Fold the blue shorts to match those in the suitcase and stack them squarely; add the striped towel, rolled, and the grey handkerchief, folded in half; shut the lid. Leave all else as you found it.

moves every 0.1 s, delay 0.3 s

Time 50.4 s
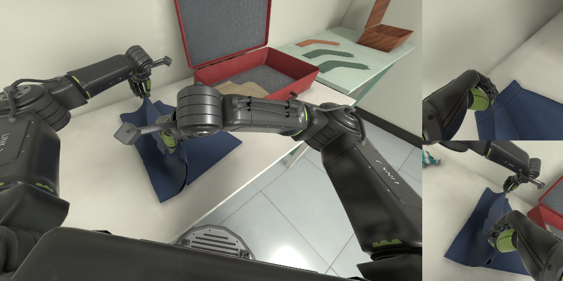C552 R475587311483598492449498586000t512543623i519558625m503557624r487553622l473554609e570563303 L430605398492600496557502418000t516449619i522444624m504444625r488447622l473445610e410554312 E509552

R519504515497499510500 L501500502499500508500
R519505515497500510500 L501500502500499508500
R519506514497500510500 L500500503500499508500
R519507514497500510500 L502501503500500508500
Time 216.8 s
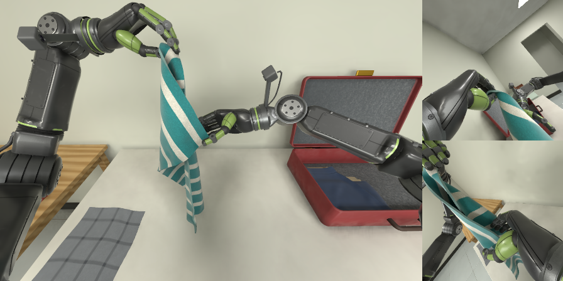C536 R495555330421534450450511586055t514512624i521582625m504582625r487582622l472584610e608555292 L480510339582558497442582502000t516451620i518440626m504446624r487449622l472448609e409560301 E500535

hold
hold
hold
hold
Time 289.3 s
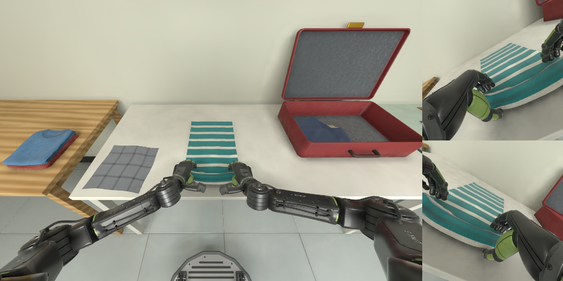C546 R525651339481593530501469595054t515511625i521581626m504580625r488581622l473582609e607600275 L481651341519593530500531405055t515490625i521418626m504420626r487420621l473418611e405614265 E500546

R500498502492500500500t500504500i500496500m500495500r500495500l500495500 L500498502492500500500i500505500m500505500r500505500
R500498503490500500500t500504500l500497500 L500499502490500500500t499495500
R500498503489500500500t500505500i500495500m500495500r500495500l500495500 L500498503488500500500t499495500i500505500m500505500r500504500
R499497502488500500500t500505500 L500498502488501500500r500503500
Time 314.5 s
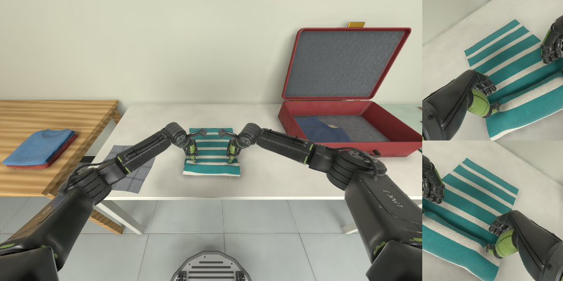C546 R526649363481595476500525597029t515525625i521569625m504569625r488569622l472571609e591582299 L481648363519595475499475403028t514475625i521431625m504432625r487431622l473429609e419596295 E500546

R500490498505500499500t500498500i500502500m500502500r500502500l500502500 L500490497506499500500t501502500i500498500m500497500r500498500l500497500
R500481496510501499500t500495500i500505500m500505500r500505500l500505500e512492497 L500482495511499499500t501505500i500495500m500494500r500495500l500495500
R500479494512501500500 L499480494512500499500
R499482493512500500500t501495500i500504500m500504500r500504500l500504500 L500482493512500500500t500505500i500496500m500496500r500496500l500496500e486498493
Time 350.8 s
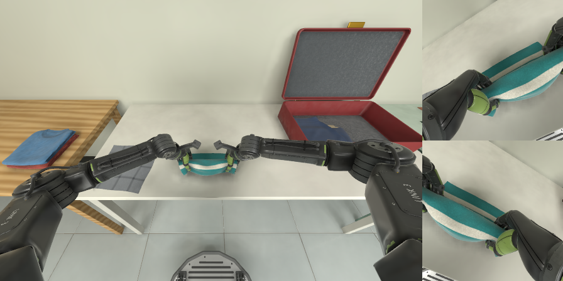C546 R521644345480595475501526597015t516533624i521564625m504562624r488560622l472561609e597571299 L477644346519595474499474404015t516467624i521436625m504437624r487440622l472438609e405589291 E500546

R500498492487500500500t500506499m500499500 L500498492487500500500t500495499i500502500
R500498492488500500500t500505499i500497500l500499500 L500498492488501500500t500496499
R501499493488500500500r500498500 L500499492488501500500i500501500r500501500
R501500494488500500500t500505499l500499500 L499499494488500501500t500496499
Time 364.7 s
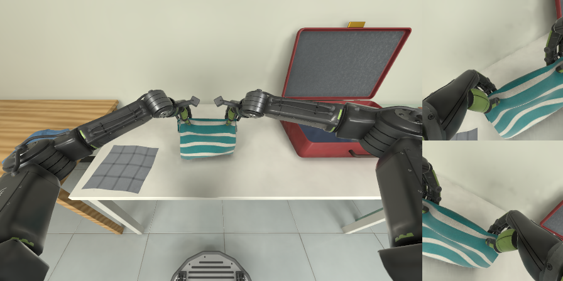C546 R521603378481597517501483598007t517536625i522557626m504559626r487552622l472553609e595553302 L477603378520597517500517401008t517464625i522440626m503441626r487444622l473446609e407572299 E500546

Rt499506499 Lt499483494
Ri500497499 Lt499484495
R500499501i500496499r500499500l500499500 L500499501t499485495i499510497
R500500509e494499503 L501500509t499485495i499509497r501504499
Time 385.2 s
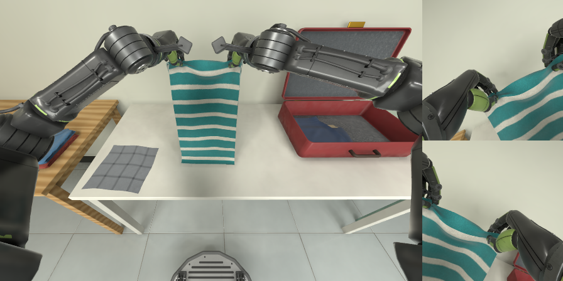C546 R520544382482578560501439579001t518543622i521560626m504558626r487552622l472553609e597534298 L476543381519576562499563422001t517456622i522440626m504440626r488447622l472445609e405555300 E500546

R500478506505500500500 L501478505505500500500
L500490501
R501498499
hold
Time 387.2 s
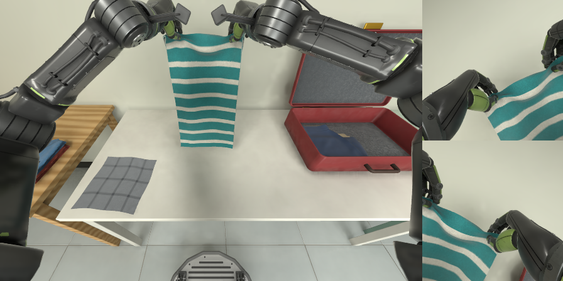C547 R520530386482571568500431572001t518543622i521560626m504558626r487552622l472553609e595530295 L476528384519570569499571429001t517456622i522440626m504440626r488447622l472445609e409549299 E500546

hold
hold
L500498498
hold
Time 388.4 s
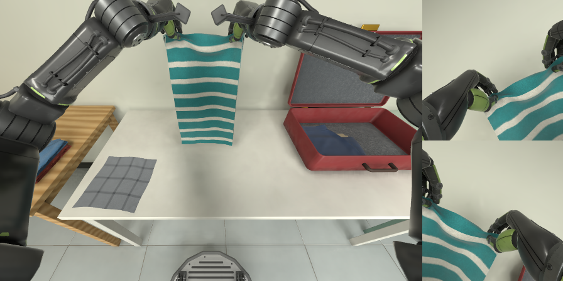C546 R520529387482571568501431572001t518543622i521560626m504558626r487552622l472553609e594530298 L476527386519569570499571430001t517456622i522440626m504440626r488447622l472445609e409550302 E500546

hold
hold
hold
R503498514503500500500 L503499515503500500500
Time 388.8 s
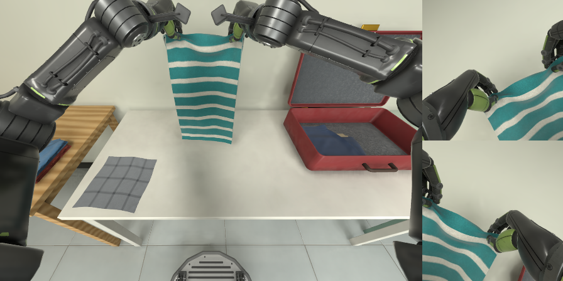C546 R520529387482571568501431572001t518543622i521560626m504558626r487552622l472553609e594530298 L476527386519569570499571430001t517456622i522440626m504440626r488447622l472445609e409550303 E500546

R506497529507500500500 L506500531506500500500
R507498536508500500500t499512495i499487495 L507501539507500500500t500488495i499511496m501507497
R507498536508500500500t500515493i499485494m501492496e487509509 L506500539507500499500t501485493i499513495m501508497
R505498535508500501500t500518492i499483494m501491496e485509509 L504500537508500499500t501482491i499515494m500509496
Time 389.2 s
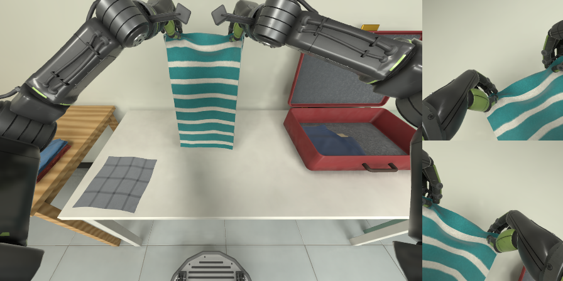C546 R520529390482570570501429571000t518544622i521560626m504558626r487551622l472553609e594531299 L476527389519568571499572431001t517456622i522440626m504440626r488447622l472445609e410550304 E500546

R504498534509500501500t501521490i498481493m501490495e482513511 L503499536508500500500t502479490i498517494m500510496
R502498535509500500500t501524488i498479492m500489495e476514513 L502499537508500500500t502476487i498518492m500511495
R502500537508500500500t502527485i498477490m500488494r500499500e471513512 L501500538508500499500t503473485i499520491m501512495
R501504537508500501500t502527485l500499500e465516514 L500504538508500499500i499521491r500501500l500501500
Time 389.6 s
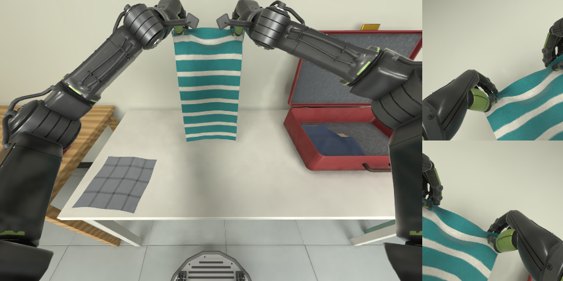C546 R523528406482562577500422563000t518544622i522560626m504558626r487551622l472553609e588535302 L479527406520561577499579438000t517455622i522440626m504440626r488447622l472445609e419552307 E500546

R500508535507500501500m501487494e461518512 L500507535507500500500
R500518524505500500500e470521509 L500516524506499500500t503473485
R500527511t500528485r500499500e484524505 L499526511
R500531498499500500500t499525487i493479491m501488494e500521502 L499532497499500500500
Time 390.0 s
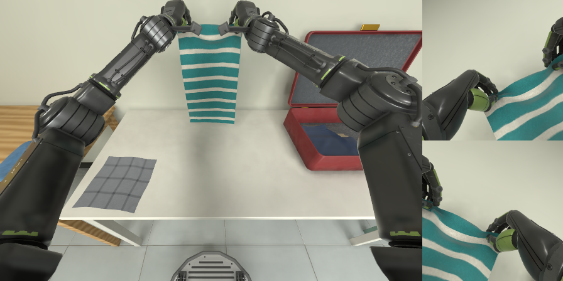C546 R524528423482552583500415553000t520545622i526559626m503558626r487551622l472553609e577540308 L480528423520552583499585447000t517455622i521441626m504441626r488447622l472445609e431552311 E500546

R499531487496500501500t498518492i493483494m501490496l500499500 L500531487495500500500t504480490i503517494m501509496
R500527477494501501500t497510496i496486495m501493496 L499528477493500500500t503486494i503514496m501507497
R501523470492500500500t499512495i499484495m501493497 L499525471492500500500t502489496i502512496e474514493
R500522466491500499500t500516493i499482494m501492496r500499500 L499522467492500500500t501484493i501515494m501508496r500501500l501501500
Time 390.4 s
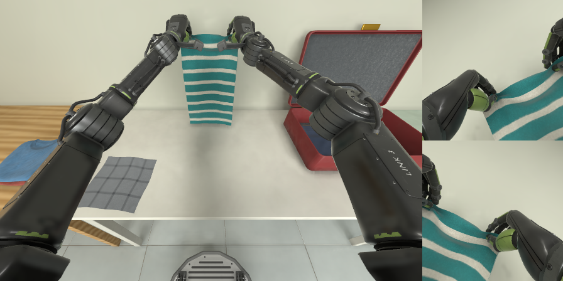C547 R524541429481551584500414552000t519545622i522560627m503557626r487550622l472552609e573550309 L480541429520551584499586449000t515454622i517440626m503442626r488448622l472446609e434561311 E500546

R500521466492500500500t500520491i499481493m501490496 L500521466491500500500t501480491i500516494m501509496
R500523468491500500500t501524488i499479491m501490495e520502492 L500524468491500500500t502477489i499518493m501510496
R500524470491500500500t501527486i498477490m501489494e517499493 L500525470491500500500t502474486i498520492m501511495
R500525470491500500500t502530483i498476489m501488494 L500526471491500500500t503471484i498522491m501512494
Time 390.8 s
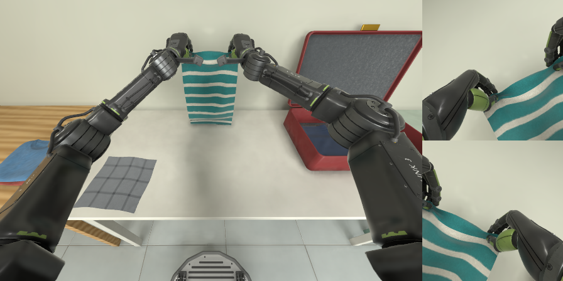C546 R524553416482560578501421561000t518544623i521559627m503557626r487549622l472551609e586554306 L479552417520559578500580439000t517456622i522441626m503441626r488448622l472446609e423568307 E500546

R500524470491499500500 L500524470491500500500
R499526470491499499500i492478490m502488494 L500525470491501500500e486506492
R500525470491500499500i496476489l500499500 L499525471491500501500
R500525471491500500500 L498526471491500501500i503522491
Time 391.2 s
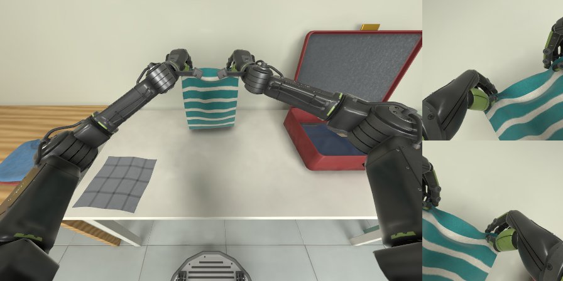C546 R524562405482568571501428569000t521544623i527558627m503556626r487549622l472551609e592554304 L479562405519568571500572431000t516455622i519441626m503442626r488449622l473447609e417572304 E500546

R500525471491500500500m501488494 L499526471491500500500
R500525471491500500500 L500525471490500500500
R500524471491500500500e508502495 L499525471491500500500
R500525471491500500500 L500526471491500500500
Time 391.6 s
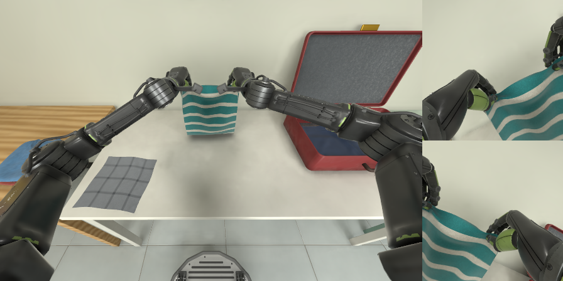C546 R523575392481576562501437578000t519544623i524559627m504556626r487549622l472551609e598557301 L479574393519576562500563422000t515455622i517441626m503443626r488449622l473447609e411576300 E500546

R500525471491500500500t500527486i496478491m502489495 L499526471491500501500e491505492
R500526471492500500500t500526487m502490495 L500525471492500501500
R500526471492499500500t499521491i496481493m501491496 L499526472492500500500t504474486i503520492m502510495
R501526472491499500500t497514495i496485495m500493497 L500526472491500500500t504475487i503519492
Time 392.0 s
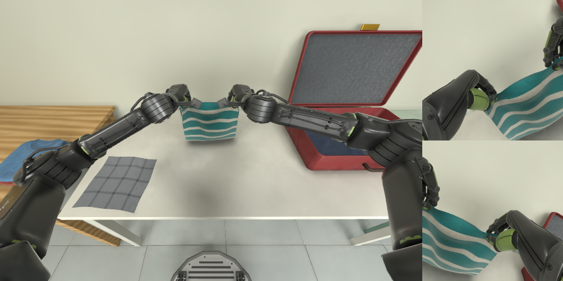C546 R523588378481584550501449586000t519544623i524558627m503556626r487549622l472550609e602559297 L479587378520585550500551414000t515455623i517441626m503443626r488449622l473447609e405581296 E500546

R500525472491500500500t497513495i496486495r500499500 L500525472491500500500t502478489i502517493m502509496
R500526471492500499500i497485495e502507497 L500526471492501500500t500486494i500513495m501507497
R500526471492500500500t498514494l501499500e504506496 L500526471492501500500t499489495i500511496m500506497
R500526472492500500500e503508496 L500526472492500500500
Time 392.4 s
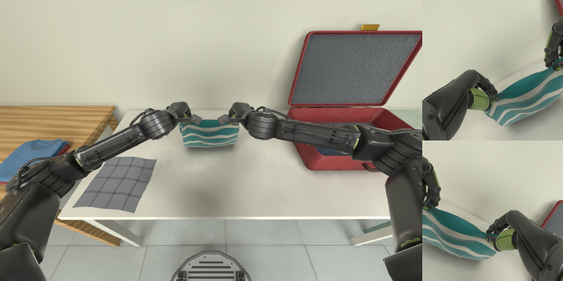C546 R523600366481590539501460592000t519543624i523559627m504556626r487549622l472550609e605564295 L479599366519590539500540408000t517455623i521441626m504443626r488449622l473447609e402585291 E500546

R499526472492500500500e502508497 L500526472491500500500
R500526472491500500500 L500527472491500501500
R500526472491500500500 L499526472491500501500
R500527472491500500500 L500526471491500500500e495506491
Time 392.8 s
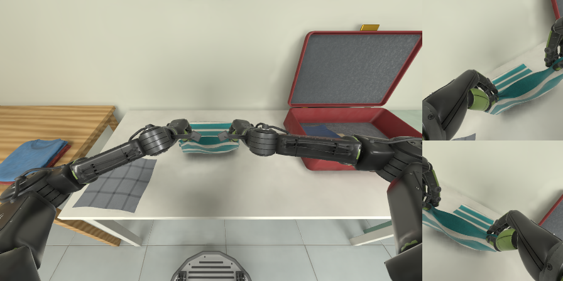C546 R523611355481594530501470595000t519543624i522559627m504556626r487548622l473550609e606566294 L479610355520594529499530405000t518457623i522441626m504443626r488449622l473447609e400588288 E500546

R500527472491500500500 L500527472491500500500e496505492
R500526472491500500500 L500527473491500500500
R500526472491500500500 L499527472491500500500
R500526473490499500500 L500525473491500500500
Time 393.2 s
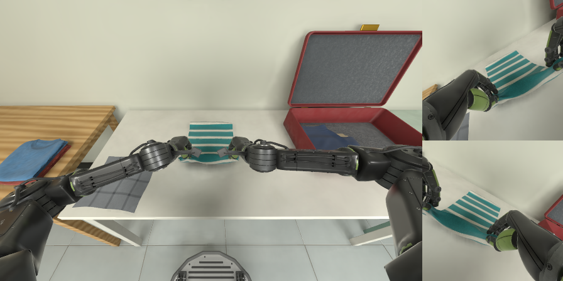C546 R523624341481597516501484599000t518542624i522558627m504555626r487548622l473549609e607572292 L479624341519597515499515401000t518457623i522442626m503443625r488449622l473447609e398592283 E500546

R500525474490499500500 L500525475490500500500
R500523478489500500500e498506499 L500523478489500500500
R500520481488500500500e497503501 L500520481488500501500
R500518483488500500500t499517493i498485494m501493497e497503501 L500519483487500501500
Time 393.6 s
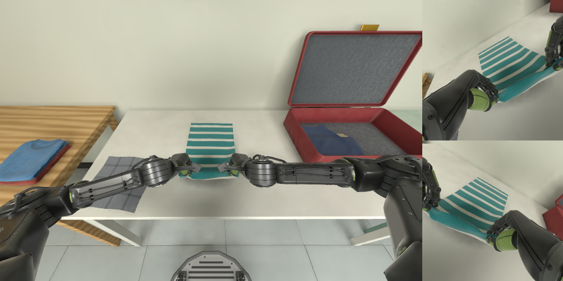C546 R523636329481598502501499600000t518542624i522558627m504555626r487548622l473549609e608577290 L479636329519598502500502400000t518457623i522442626m504443625r488449622l473447609e397596279 E500546

R500518484488500500500t499516494 L500517484488501500500
R500510490492500500500 L500510489493500500500
R500502496i499486495 L500503495497500500500
L500499499
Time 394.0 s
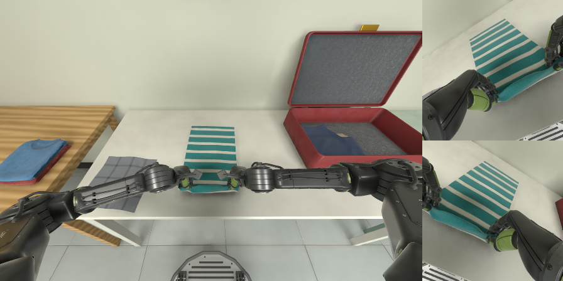C546 R523646320481597484501516599000t518542624i522558627m504555626r487548622l473549609e607579290 L479645321519597484500483401000t518457623i522442626m504443625r488449622l473447609e397598278 E500546

hold
hold
R500499499
hold
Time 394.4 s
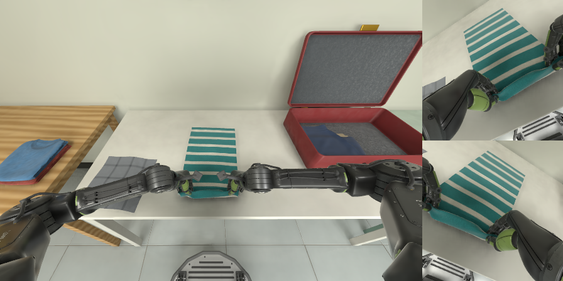C546 R523648319480596480501521598000t518542624i522558627m504555626r487548622l473549609e607579290 L479647319519596479499479402000t518457623i522442626m504443625r488449622l473447609e397598278 E500546

R500500499 L500499500
hold
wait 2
R500501498493500500500 L500502498493500500500
R500504496486500500500 L499505497486500500500
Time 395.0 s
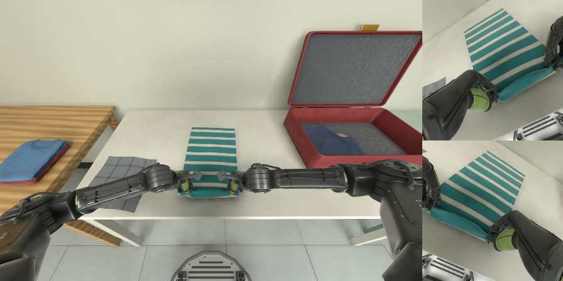C546 R523648319481596480501521598000t518542624i522558627m504555626r487548622l473549609e607579290 L479647319519596479499479402000t518457623i522442626m504443625r488449622l473447609e398598278 E500546

R500504496483500500500t499518492i498485494 L499505497484500500500
R500504495483500500500t499516494i498486495 L500504497484500500500
R500504494483500500500t499518493i498485495 L500504496483500501500
R500504494484499500500t499516494i499486495 L500504495484500501500t499488496i499509497m501505499e509497511
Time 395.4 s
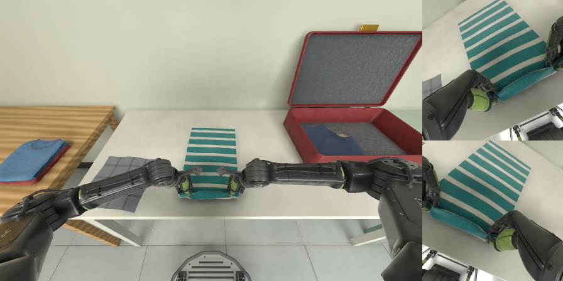C546 R523649317481592467501534594000t518542624i522558627m504555626r487548622l473549609e606578291 L479649318519592466499466406000t518457623i522442626m504443625r488449622l473447609e399598279 E500546

R500502495490499500500t499512496i499489496m500495498r500501500l499502500 L500503496490500500500t499492497i499507498m501504499
R501500496498500500500t498502498i500495497m500500498r500507500l500506500 L499501497498500500500t499493498m500503499
R501499497507500499500t497496500i500500499m500503499r500508500l500509500 L500499497507500500500t498496498i499505498m500502499r500499500l499499500
R501498498514500499500t497494500i500501499m500504499r500510500l499509500 L500498498514500500500t498502500i499501499m500498500r500494500l500495500
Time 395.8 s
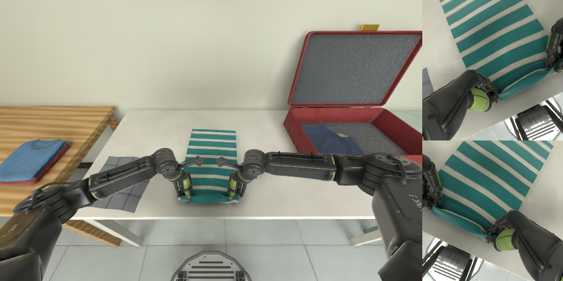C546 R523651314481581445500556583000t518541625i521557627m504555626r487548622l473550609e603578293 L479651315519581445500444417000t518458624i522442626m504444625r488449622l473447609e402597284 E500546

R500497499517500500500t497494500i499503499m500505500r500507500l500506500e507500495 L499497499517500500500t498507501i499498500m500496500r500492500l499492500
R500497500517501501500t498493499i499505499m500507500r500506500l500507500 L500497500517500500500t498509501i500495500m500494500r500492500l500493500
R500497502515501500500t499495500m500505501r500504500 L500497501515500500500t498509500i500495500r500493500l500493500
R500498502513500500500t500496500i500505500m500505500r500505500l500506500 L501497502513500499500i500496500m500496500r500495500l500494500
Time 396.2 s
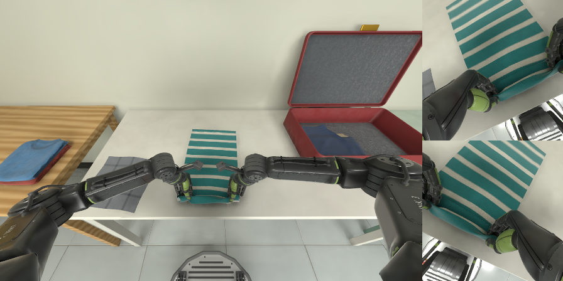C546 R523650314481590460500541591009t515534625i521559625m504559625r487559622l472560609e605578292 L479650316519590460500459409005t517462624i521442625m504442625r488444621l472442609e399597281 E500546

R499499503508500500500m500502500 L501498503508500499500t499504500i500496500m500497500r500495500l500495500
R499499503503500500500t500496500i500505501m500504500r500505500l500505500 L500499503503500500500t500504500i500495500m500495500r500495500l500494500
R500499504502500500500 L500499504502500500500r500496500
R500499505t500496500i500504500m500504500r500505500l500504500 L500499505t500504500i500495500m500495500r500495500l500495500
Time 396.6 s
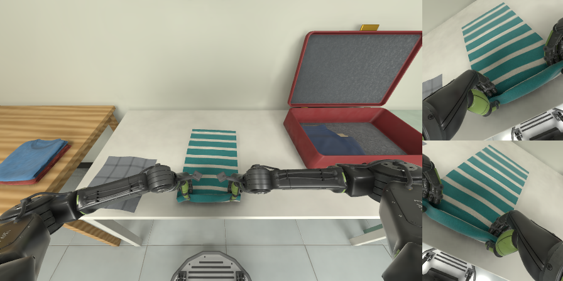C546 R523650316481595477501524597021t515529624i521565625m504565625r487565622l472567609e606580290 L479650318519595477499476403019t515471624i521436625m504436625r488436621l472434609e397599277 E500546

R500499505r500503500 L500499505501500500500t500503500i500497500r500497500
R500498505501500500500t501497500i500503500m500503500r500503500l500503500 L500498505t500503500i500497500m500497500r500497500l500497500
R500496506503500500500 L500497506502500500500
R500494506504500500500t500498500m500502500l500502500 L500494506504500500500t500502500i500498500r500498500
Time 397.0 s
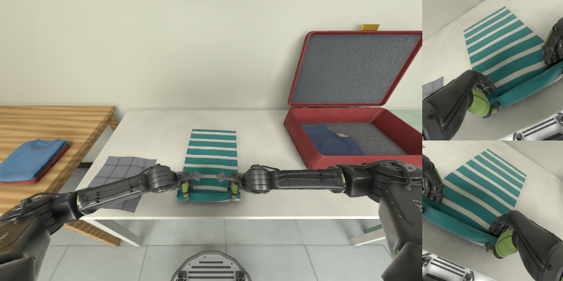C546 R523650319481596478501522598029t514525624i521569625m504569625r487570622l472572609e606580290 L479650320519596479499478402029t515475624i521431625m504430625r488430621l472428609e398599278 E500546

R500490502504500500500r500501500 L500490502505500500500i500499500m500499500r500499500
R500487497506500500500t500497500i500503500m500503500r500503500l500503500e503496499 L500488497506500500500t500503500i500497500m500497500r500497500l500497500
R500489493510500500500e503500497 L500489493510500500500
R500492490513500500500t500495500i500505500m500504500r500504500l500504500e503506494 L500492490513500500500t500505500i500496500m500496500r500496500l500495500
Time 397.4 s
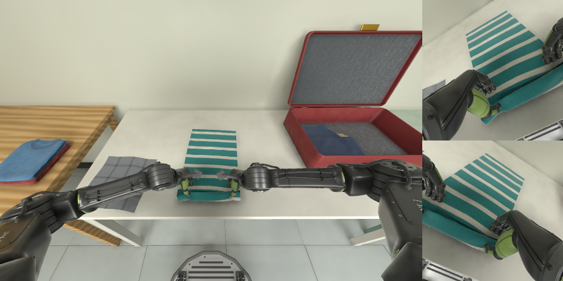C546 R523648321481597483501517598034t515523624i521571626m504572625r487572622l472574609e606579290 L479647322519597483499483401034t515477624i521428625m504429625r488428622l472426609e398598278 E500546

R501495487515500500500e503511492 L500495487515500500500
R501497486517500500500t500495500i500504500m500504500r500504500l500504500e501514492 L500497486517499500500t501505500i500496500m500496500r500496500l500496500
R500499486517500500500t500497500 L500499486517499500500
R499500487517500500500t500498500i500502500r500503500 L500499487517500500500m500498500
